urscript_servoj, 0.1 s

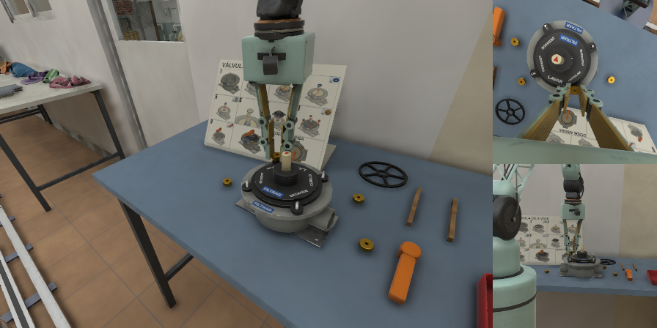R joints 19 38 112 0 30 148, 699 -227 124, 0 0 -100, -23 97 0, 22. Torso joints 157. Base. Camera 276 -490 406, 64 55 -54, 62 -78 -6
servoj([0.3272, 0.6633, 1.9625, 0.0001, 0.5174, 2.5787])
rq_move(223)
set_torso([0.157])
set_base([0.000, 0.000, 0.0000])

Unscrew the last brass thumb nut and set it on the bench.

servoj([0.3271, 0.6623, 1.9626, -0.0007, 0.5181, 2.5740])
rq_move(237)
set_base([0.000, 0.000, -0.0001])
